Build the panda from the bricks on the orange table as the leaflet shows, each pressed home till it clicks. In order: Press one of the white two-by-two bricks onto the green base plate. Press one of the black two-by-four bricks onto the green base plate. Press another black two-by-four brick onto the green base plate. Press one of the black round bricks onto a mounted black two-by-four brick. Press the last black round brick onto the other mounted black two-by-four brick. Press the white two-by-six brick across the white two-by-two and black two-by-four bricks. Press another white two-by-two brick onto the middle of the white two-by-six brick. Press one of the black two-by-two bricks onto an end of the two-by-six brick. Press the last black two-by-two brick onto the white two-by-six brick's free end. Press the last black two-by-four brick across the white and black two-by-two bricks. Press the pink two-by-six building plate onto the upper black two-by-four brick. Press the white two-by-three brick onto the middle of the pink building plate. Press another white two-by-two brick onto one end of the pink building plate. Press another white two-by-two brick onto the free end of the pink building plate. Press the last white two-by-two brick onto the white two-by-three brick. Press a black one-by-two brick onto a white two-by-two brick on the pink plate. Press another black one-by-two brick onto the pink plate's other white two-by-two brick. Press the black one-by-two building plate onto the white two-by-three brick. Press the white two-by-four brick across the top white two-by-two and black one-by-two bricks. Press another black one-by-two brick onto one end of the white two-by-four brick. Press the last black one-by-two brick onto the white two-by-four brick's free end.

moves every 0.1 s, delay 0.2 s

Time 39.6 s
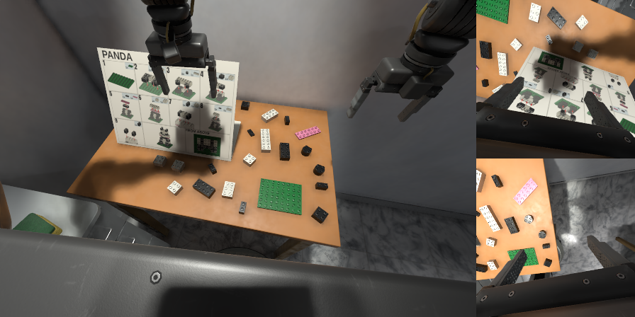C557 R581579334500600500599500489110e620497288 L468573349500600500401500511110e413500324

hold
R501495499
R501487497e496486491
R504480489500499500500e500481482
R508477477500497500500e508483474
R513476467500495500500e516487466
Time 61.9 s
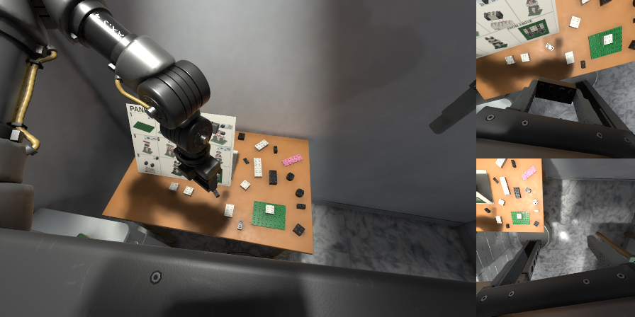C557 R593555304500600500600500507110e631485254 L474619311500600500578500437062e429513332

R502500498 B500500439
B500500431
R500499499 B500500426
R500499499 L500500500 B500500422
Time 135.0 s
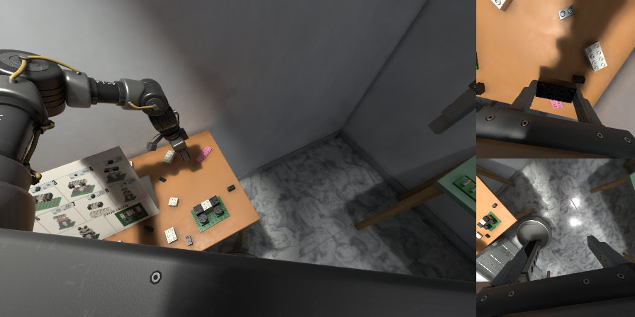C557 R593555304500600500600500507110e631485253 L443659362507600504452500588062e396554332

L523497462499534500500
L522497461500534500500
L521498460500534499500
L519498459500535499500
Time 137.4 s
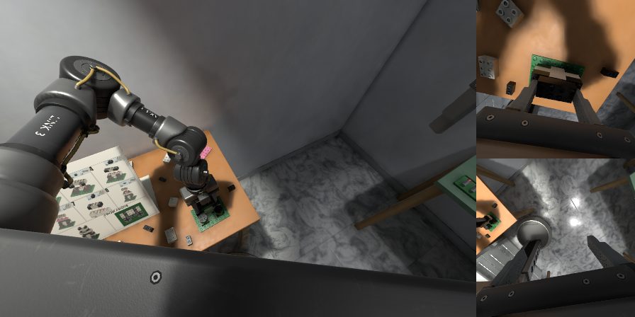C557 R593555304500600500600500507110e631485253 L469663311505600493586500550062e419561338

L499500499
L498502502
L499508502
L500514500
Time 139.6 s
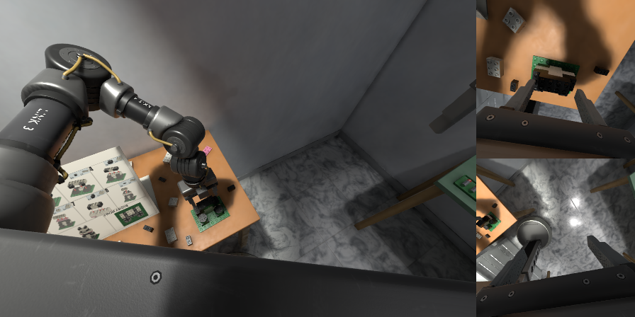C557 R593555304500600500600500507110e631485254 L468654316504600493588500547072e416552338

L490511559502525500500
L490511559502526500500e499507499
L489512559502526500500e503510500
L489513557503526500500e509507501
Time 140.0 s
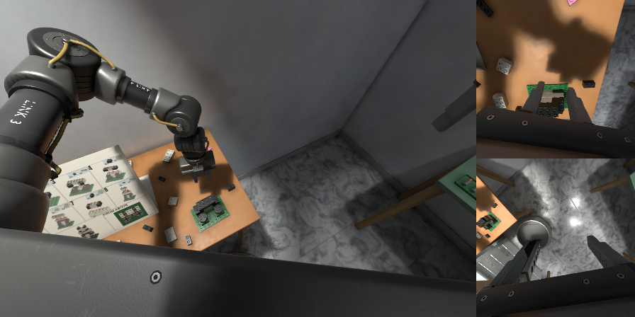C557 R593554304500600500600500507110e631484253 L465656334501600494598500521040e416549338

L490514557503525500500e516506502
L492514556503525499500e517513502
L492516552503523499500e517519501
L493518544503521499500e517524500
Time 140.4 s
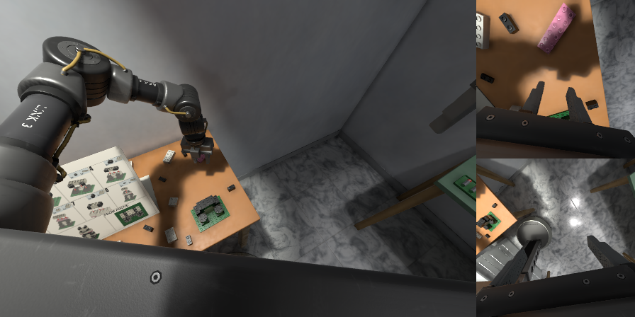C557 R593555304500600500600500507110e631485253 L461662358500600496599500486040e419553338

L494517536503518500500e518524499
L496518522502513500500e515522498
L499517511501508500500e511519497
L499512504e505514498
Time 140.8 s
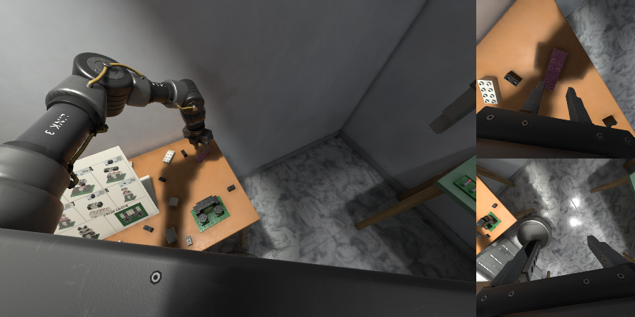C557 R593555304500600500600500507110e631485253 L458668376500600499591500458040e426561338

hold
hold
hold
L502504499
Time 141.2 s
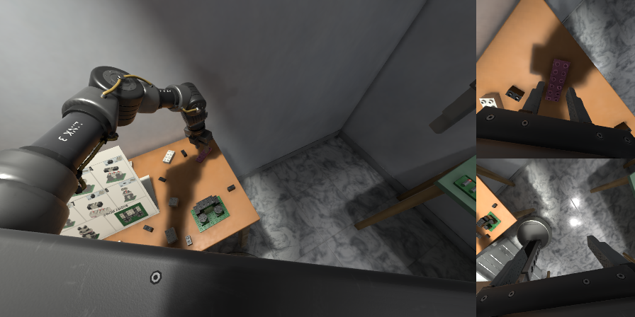C557 R593555304500600500600500507110e631485253 L457673379500600500587500452040e429566338

L503509498
L502512498500501500500
L500511499
L500513499
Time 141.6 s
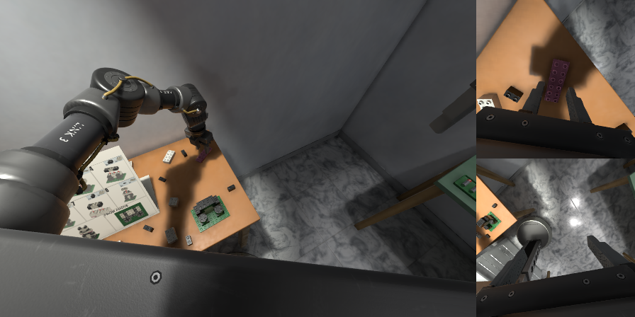C557 R593555304500600500600500507110e631485253 L458674379500600500588500452040e430568337

L500515500
L500513500
L500509500
L500504500
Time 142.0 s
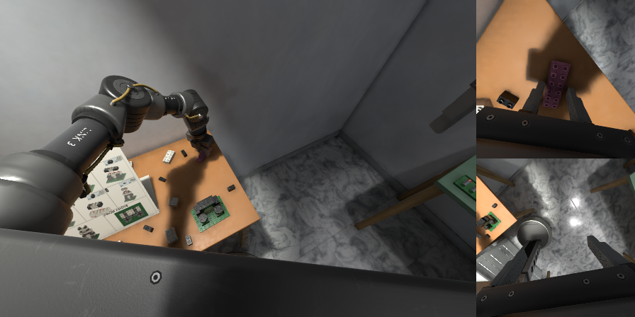C557 R593555304500600500600500507110e631485253 L458679378500600500587500451040e432572336

hold
hold
hold
L500500500500500500460
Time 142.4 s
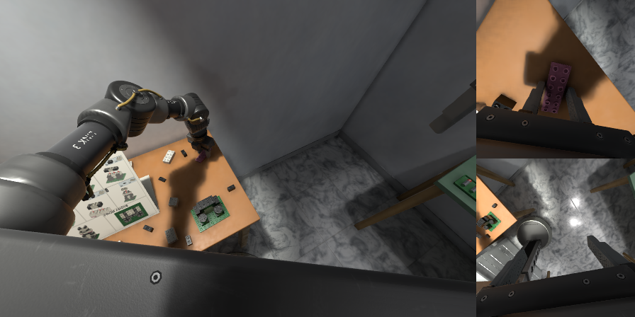C557 R593555304500600500600500507110e631485253 L458682378500600500587500451040e433574336

hold
hold
hold
L500496498
L500489495
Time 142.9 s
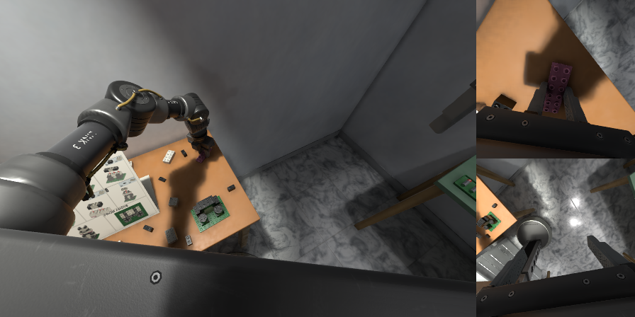C557 R593555304500600500600500507110e631485253 L458682378500600500587500451031e433574336

L502482486500501500500
L504480473500505500500
L506480461500508499500
L507480453500510500500
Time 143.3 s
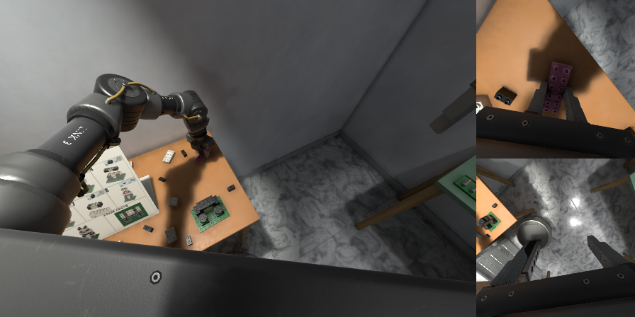C557 R593555304500600500600500507110e631485253 L458677375500600500587500450031e429570337

L508479450499512500500
L509479448499512500500
L509479448499512500500
L509479447499512500500e495484501
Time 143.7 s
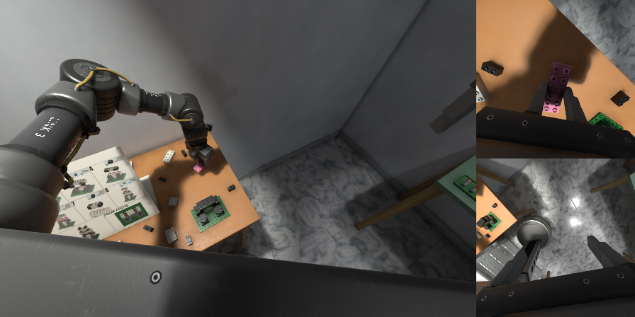C557 R593555304500600500600500507110e631485253 L462669357500600501578501438031e418562337

L508479448499513500500
L508480447499513500500
L509482448499512500500
L509485451499511500500
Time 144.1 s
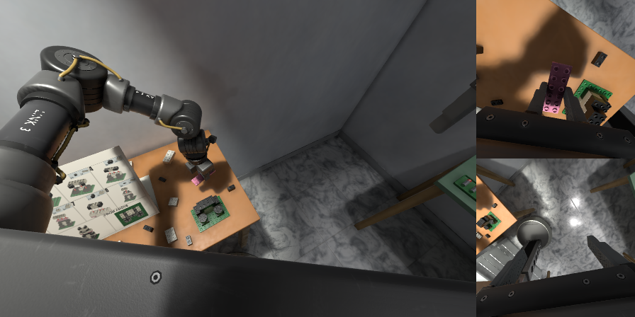C557 R593555304500600500600500507110e631485253 L465661336500600501567500426031e415556337

L508489456499510501500
L507495461499509501500
L504503471500507500500
L502510483500504500500e510511500
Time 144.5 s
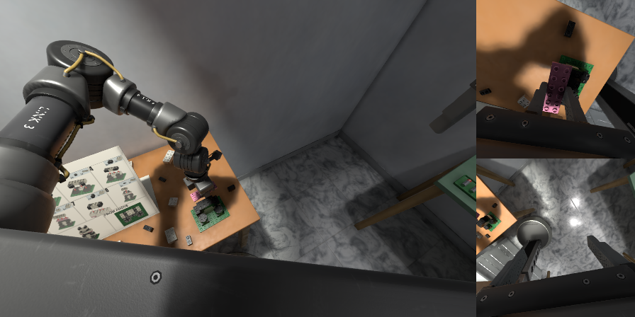C557 R593555304500600500600500507110e631485253 L468655318500600500555500417031e419554338

L501512492500502500500e507509500
L500509497
L500505499
hold
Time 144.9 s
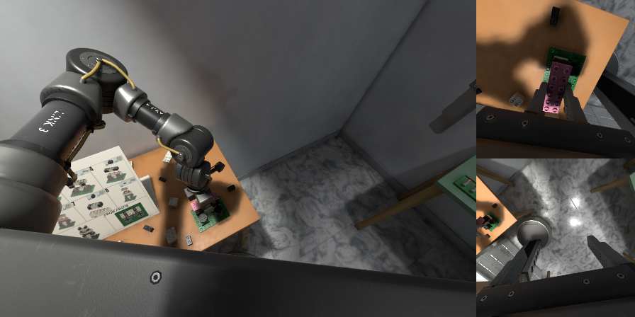C557 R593555304500600500600500507110e631485253 L469659311500600500551500414031e424558339

hold
hold
L500501500
L500503501
L501503501
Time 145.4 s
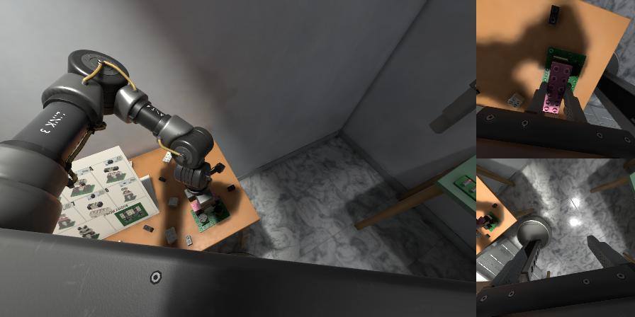C557 R593555304500600500600500507110e631485253 L469659311500600500551500414031e424559339

L502501501
L501500499
L499500498
L498500500
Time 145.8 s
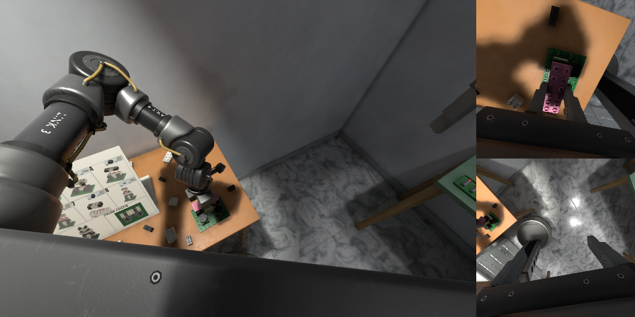C557 R593555304500600500600500507110e631485254 L469660311500600500551500414031e424559339

L499502502
L500508501
L500513499
L500514499
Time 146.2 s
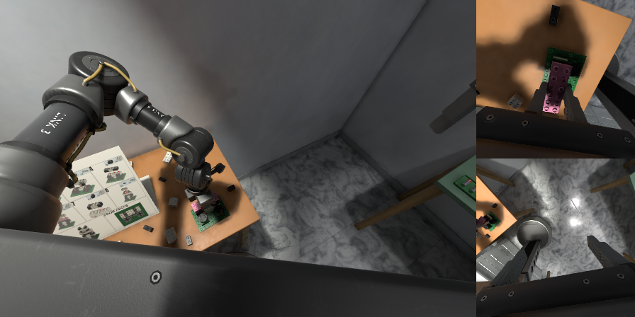C557 R593555304500600500600500507110e631485253 L469660311500600500551500414031e424559339

L500511499499500500500
hold
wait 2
L500506499
L500501499499500500510
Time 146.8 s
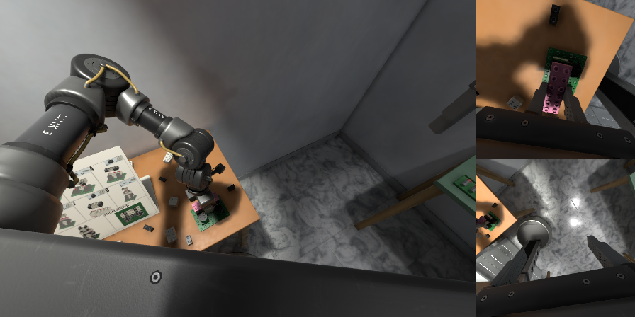C557 R593555304500600500600500507110e631485254 L469661312500600501551501414031e424560339

L500500499
hold
hold
L500498499
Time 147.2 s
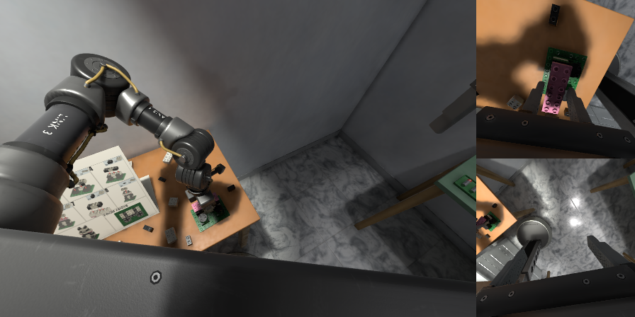C557 R593555304500600500600500507110e631485253 L469661311500600500551500414041e424560338

L500491500
L498483499500500500516
L490479492
L479481484500501500500
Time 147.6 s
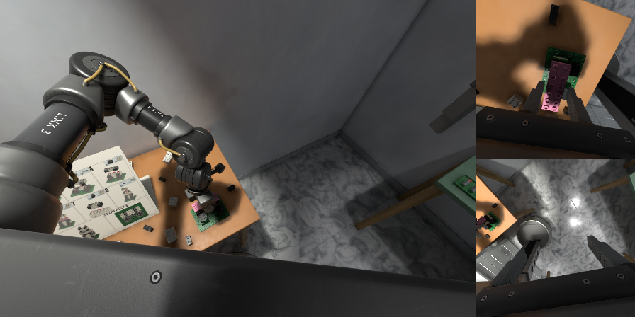C557 R593555304500600500600500507110e631485253 L469659311500600500551500414048e424559339

L468494475
L462508471500502500500e475513495
L459518469
L460521470e463534486
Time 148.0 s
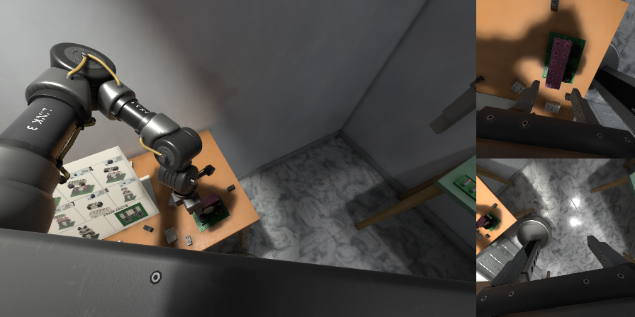C557 R593555304500600500600500507110e631485254 L460654304500600500550500413057e419555338

L463522471500501500500e456541480
L466523473
L472523478500502500500
L479523484e466528475
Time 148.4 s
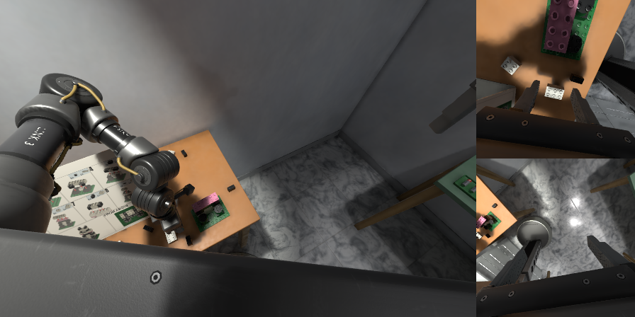C557 R593555304500600500600500507110e631485253 L445662293500600500548500412057e405567333

L488521491e472526476
L494518496e480521481
L498510499
hold
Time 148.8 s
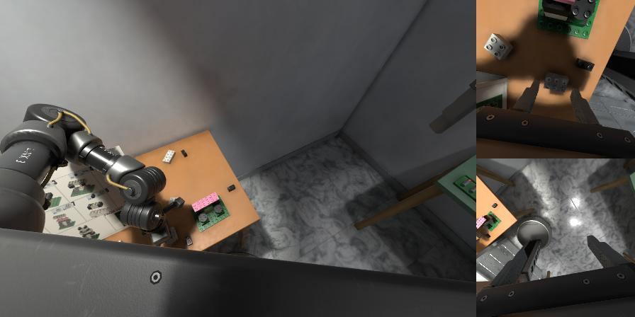C557 R593555304500600500600500507110e631485253 L437671287500600500547500412057e392579324

L500500500
hold
hold
L500508499
L501515498
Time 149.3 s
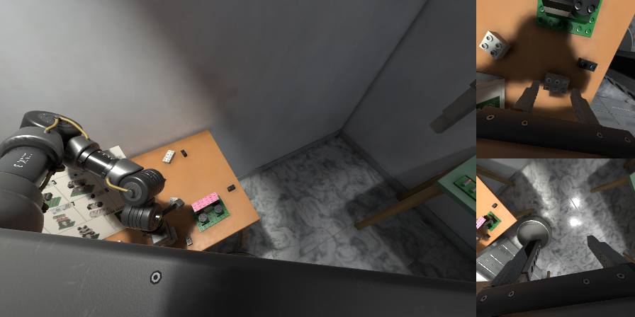C557 R593555304500600500600500507110e631485253 L437673287500600500547500412057e389582321

L500518498
L500515499500501500500
L500510500
L500506500
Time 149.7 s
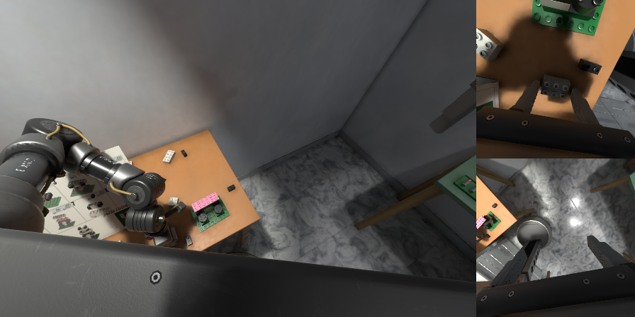C557 R593555304500600500600500507110e631485253 L437678286500600500547500412057e388585319

L500503500
hold
hold
hold
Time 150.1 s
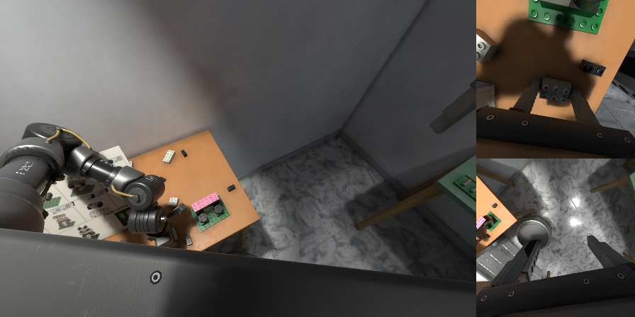C557 R593555304500600500600500507110e631485253 L437680286500600500546500411057e387587317

L500500500500500500460
L500500500500500500460
L500500500500500500460
L500500500500500500460
L500500500500500500490
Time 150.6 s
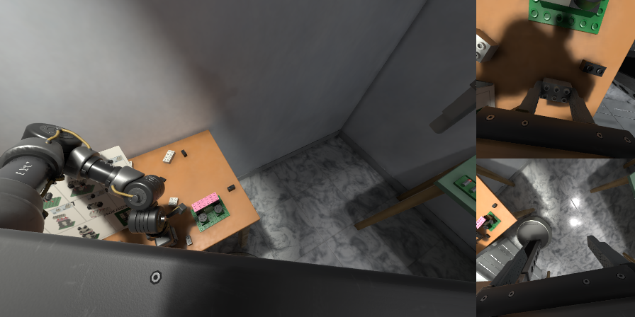C557 R593555304500600500600500507110e631485253 L437681286500600500546500411047e387587317

L500500500500500500490
L500494500500500500490
L501485500
L504474503
L510465506500499500500
L518461513
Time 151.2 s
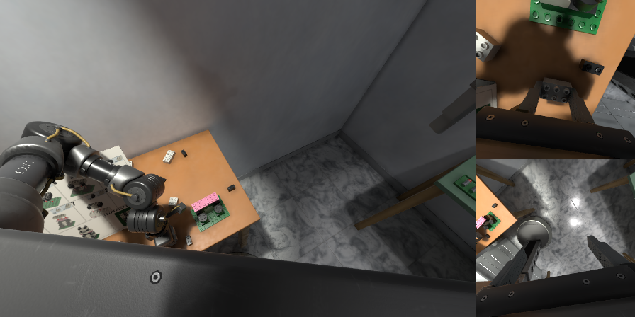C557 R593555304500600500600500507110e631485253 L437678286500600500546500411046e387586318

L527462519500498501500
L535466525e550461533
L540471528
L542476530500499500500
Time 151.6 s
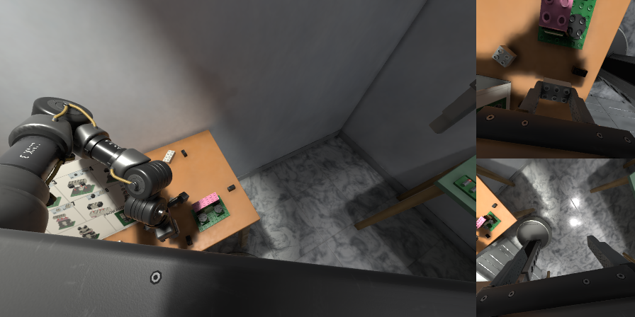C557 R593555304500600500600500507110e631485253 L444664291501600500548500412046e399575329

L541480528500498500500
L537486526e533471511
L532493523500499500500e530476508
L524503517e521489504
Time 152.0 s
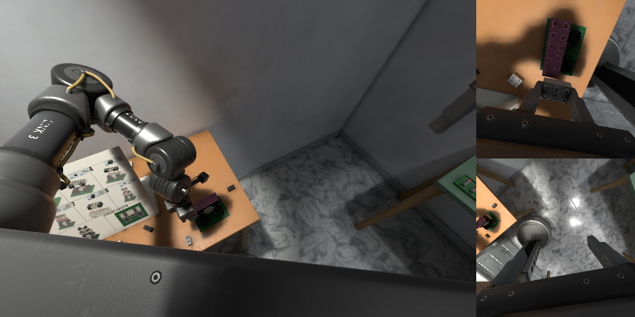C557 R593555304500600500600500507110e631485253 L459654302500600500549500413046e415562337

L514511510
L505513504
L500510501
hold
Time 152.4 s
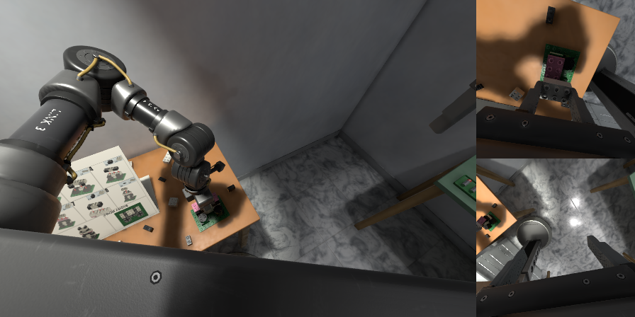C557 R593555304500600500600500507110e631485253 L469654309499600500550500413046e424557339

hold
hold
L501502500500499500500
L500504500
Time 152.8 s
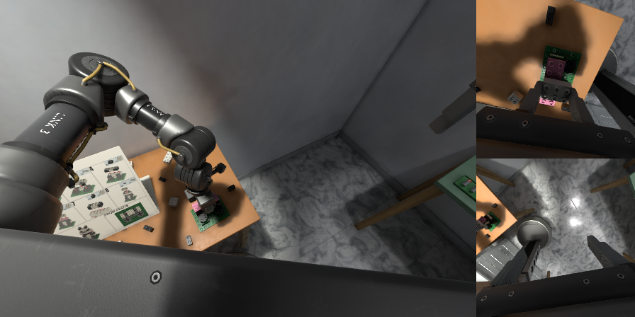C557 R593555304500600500600500507110e631485253 L470657309500600500550500413046e425560338

L499503501
L498501502
L500501501
L502500500
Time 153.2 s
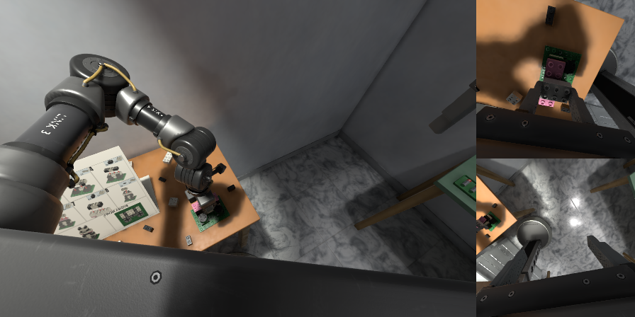C557 R593555304500600500600500507110e631485253 L470657309500600500551500414046e424560338

L501500499
L498501500
L498505500
L499510500
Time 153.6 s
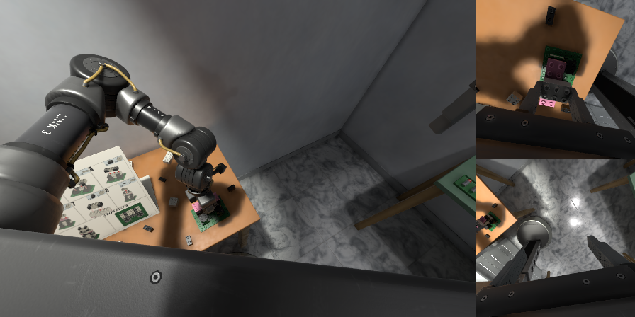C557 R593555304500600500600500507110e631485253 L470657309500600500551500414046e425560338

L500510500
hold
hold
hold
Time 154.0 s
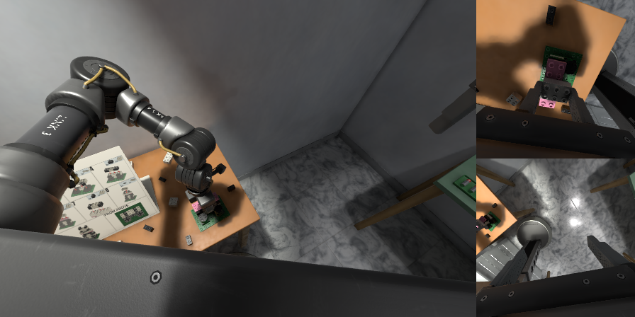C557 R593555304500600500600500507110e631485254 L470659310500600500551500414046e424561339

L500504500
L500501500500500500510
L500500500
hold
hold
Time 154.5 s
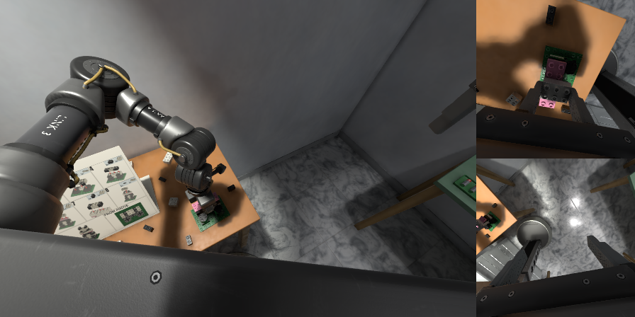C557 R593555304500600500600500507110e631485254 L470658310500600500551500414046e424561338

L500498499
L500490500
L498481500
L493476502
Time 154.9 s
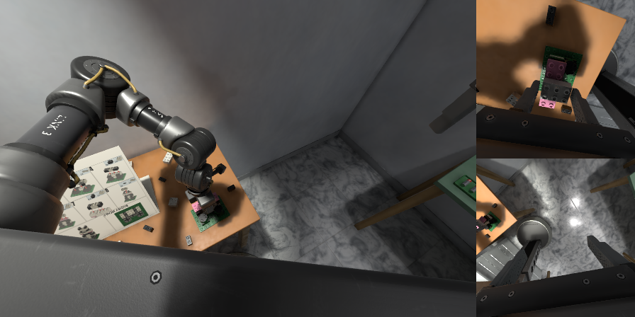C557 R593555304500600500600500507110e631485253 L470658310500600500551500414056e424561338

L485478503499503500484
L471494507499510500500
L457512510500517500500
L450525511500521500500e440516483
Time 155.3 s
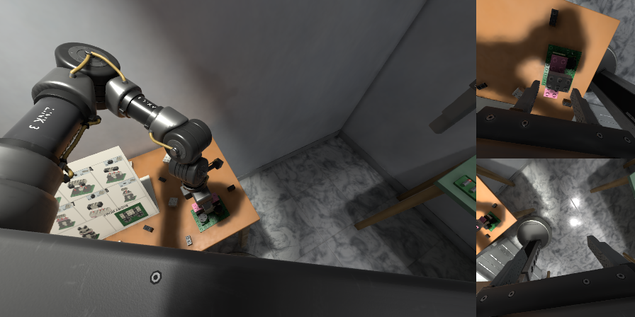C557 R593555304500600500600500507110e631485253 L467650310500600500550500413054e421554339

L449528512500522500500e442515479
L453528510500521500500e448514477
L458527509500520500500e453512477
L465526507500518500500
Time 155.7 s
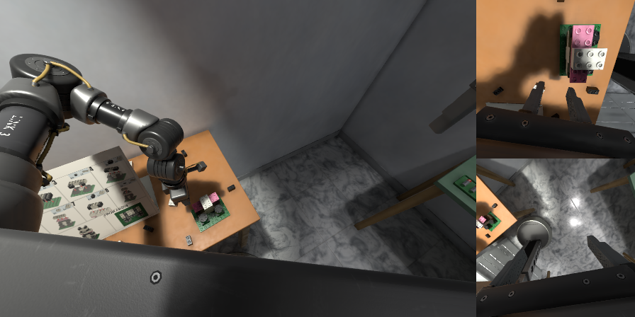C557 R593555304500600500600500507110e631485253 L448659315500600500523500403040e395559330

L474526506500516500500
L484523504500511500500
L492519502500507500500
L498510501
